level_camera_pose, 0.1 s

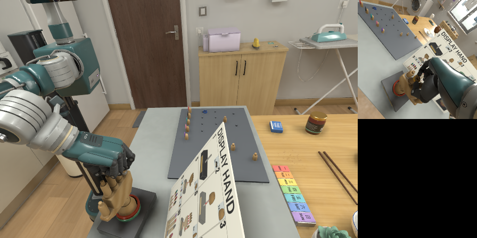R -182 337 291, 0 100 -1, 97 0 23, 8, tips 18 30 106, 18 62 107, 6 45 64, -10 42 58, -22 41 52. Base. Camera 513, -5 55 83, 100 9 0
R455584323500600499597500523008t500500500i500500500m500500500r500500500l500500500 B500500500

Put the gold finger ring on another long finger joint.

R455586323500600499597500523004t500502498i500495498
